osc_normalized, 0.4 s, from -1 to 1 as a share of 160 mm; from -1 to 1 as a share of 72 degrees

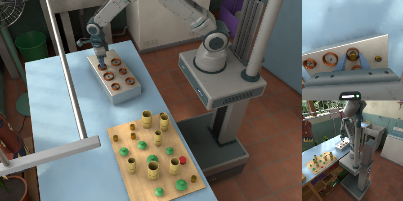R 559 -240 908, -1 1 -100, 1 -100 -1, 39. Base. Camera 712 947 1896, -23 -63 -74, -94 34 0

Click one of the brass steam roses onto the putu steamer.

[0.002, 0.000, -0.016, 0.000, 0.000, 0.000, 0.28, 0.000, 0.000, 0.000]
